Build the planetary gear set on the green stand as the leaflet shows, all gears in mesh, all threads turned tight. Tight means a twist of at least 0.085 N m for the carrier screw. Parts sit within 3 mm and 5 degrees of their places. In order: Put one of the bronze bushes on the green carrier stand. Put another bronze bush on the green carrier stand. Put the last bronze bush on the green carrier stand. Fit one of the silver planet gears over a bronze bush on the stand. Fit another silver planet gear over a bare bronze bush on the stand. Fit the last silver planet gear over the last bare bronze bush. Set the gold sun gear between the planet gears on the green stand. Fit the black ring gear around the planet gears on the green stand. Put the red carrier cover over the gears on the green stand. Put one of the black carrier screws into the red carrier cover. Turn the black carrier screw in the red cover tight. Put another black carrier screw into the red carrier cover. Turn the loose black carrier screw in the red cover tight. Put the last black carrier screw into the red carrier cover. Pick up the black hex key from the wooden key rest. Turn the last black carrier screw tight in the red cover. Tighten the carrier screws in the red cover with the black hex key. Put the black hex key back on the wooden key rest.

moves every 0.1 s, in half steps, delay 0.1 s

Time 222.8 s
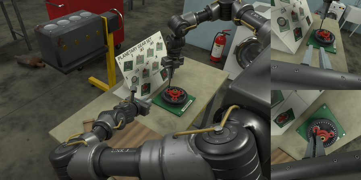C539 R547668477500600500591501542005e602573485 L515669434549538579585500447019e458624323

R500512500
R500508500
R501508499
R500508500500502500500
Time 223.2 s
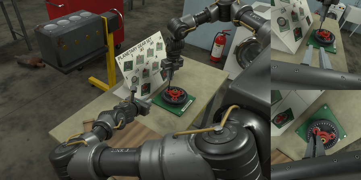C539 R547671478500600500591501542005e601574485 L515669434549538579585500447019e458624323

R500506500500514500500
R500506500500526500500
R501506501500532500500
R501502501500532500500
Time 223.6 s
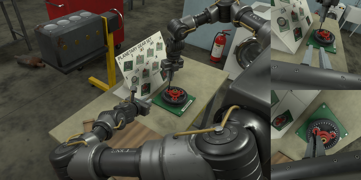C539 R547672477500600500594500533005e601576485 L515669434549538579585500447019e458624323

R501502501500534500500
R500502500500534500500
R500502500500534500500
R500502500500532500500
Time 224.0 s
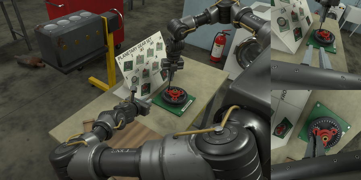C539 R547672478500600500600500510005e602577485 L515668434549538579585500447019e458624323

R500502500499522501500
hold
R500502500500504500500
hold
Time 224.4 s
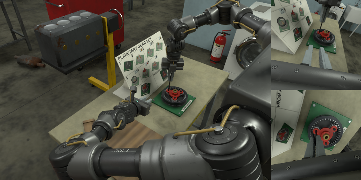C539 R547672478500600500600500495005e602578485 L515669434549538579585500447019e458624323

hold
R499502501499494501500
R499502501499484501500
R499502501500480500500
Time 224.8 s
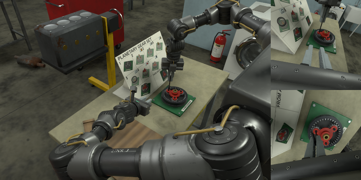C539 R547672478500600500600500496005e602578485 L515669434549538579585500447019e458624323

R500500500500480500500
R500494500
R500484500
R501468499e501474499
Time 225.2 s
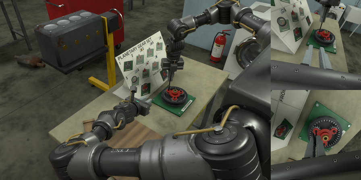C539 R547672478500600500600500508005e602577485 L515669434549538579585500447019e458624323

R505458490
R513462467500506500500
R521476443500512500500e507476499
R526490433500512500500e503474497
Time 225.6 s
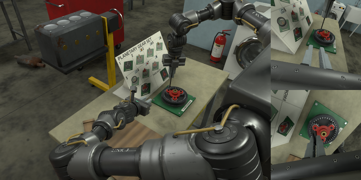C539 R548664475500600500600500507005e604572485 L515669434549538579585500447019e458624323

R528502435500510500500e497488497
R519514456
R511522477
R503516492
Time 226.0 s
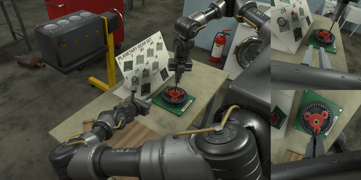C539 R554664462499600500600501500005e604569485 L515668434549538579585500447019e458624323

hold
R500500500
hold
R501502499
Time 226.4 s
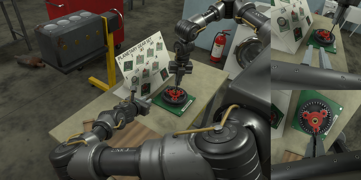C539 R554666461499600500600501500005e604571485 L515669434549538579585500447019e458624323

R500510500500494500500
R497516500500488500500
R497518500500490500500
R500516500
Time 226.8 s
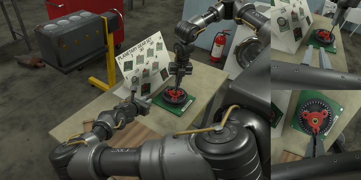C539 R554668461499600500600501504005e603572485 L515669434549538579585500447019e458624323

R500512500
R500510500
R500508500
R501506499500502500500
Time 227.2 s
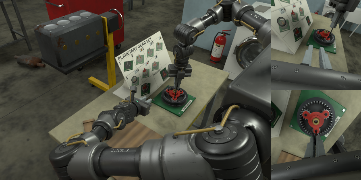C539 R554671461499600500600501506005e602574485 L515669434549538579585500447019e458624323

R501506499500514500500
R501506499499526499500
R501502499497532500500
R501502499499534501500
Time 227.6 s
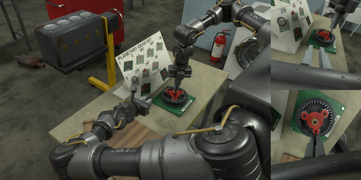C539 R554672461500600500600500496005e602575485 L515669434549538579585500447019e458624323

R501502499500534500500
R501502499500534500500
R501502499500536500500
R501502499500534500500e501496501
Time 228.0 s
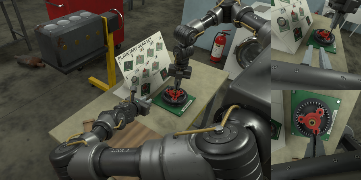C539 R554672461499600501596501472005e603576485 L515669434549538579585500447019e458624323

R501502499497522500500
hold
hold
R500502500500494500500
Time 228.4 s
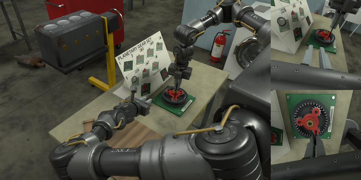C539 R554672461500600500591500458005e603576485 L515669434549538579585500447019e458624323

R500502500500484500500
R500502500500478500500
R500500500500480500500
R500494500500488500500
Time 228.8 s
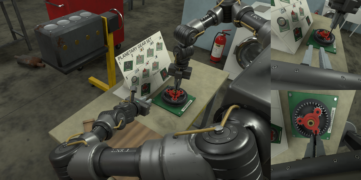C539 R554672461500600500594500467005e603576485 L515669434549538579585500447019e458624323

R500484500500494500500
R500470500500496500500
R497460500500494503500
R496466501497482506500
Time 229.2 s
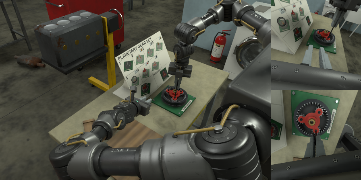C539 R554669461499600500596501473005e604574485 L515669434549538579585500447019e458624323

R497478503497472508500
R497486506495468510500
R495488507495466510500
R494490508497466511500
